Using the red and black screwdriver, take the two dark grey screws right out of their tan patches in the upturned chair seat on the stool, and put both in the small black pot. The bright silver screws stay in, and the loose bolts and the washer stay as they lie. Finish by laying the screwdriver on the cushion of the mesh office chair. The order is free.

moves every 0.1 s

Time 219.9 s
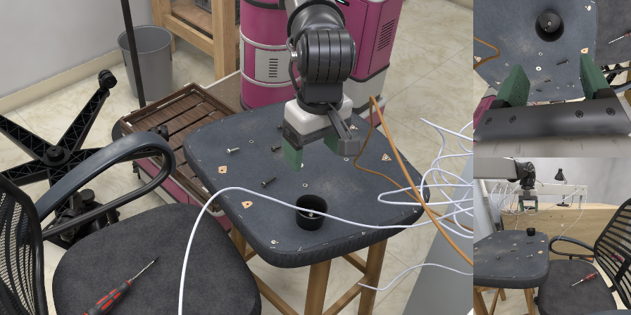C543 R526647404500600500413500451071e525601429

hold
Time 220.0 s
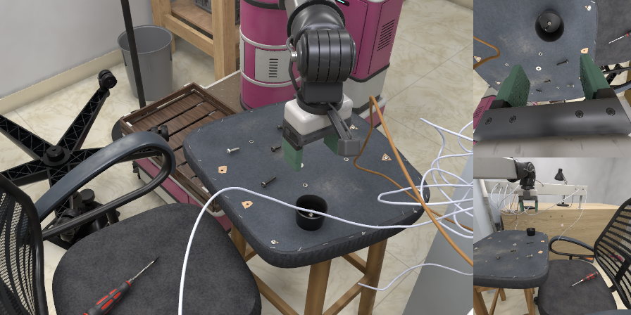C543 R526647404500600500413500451071e525601429

done
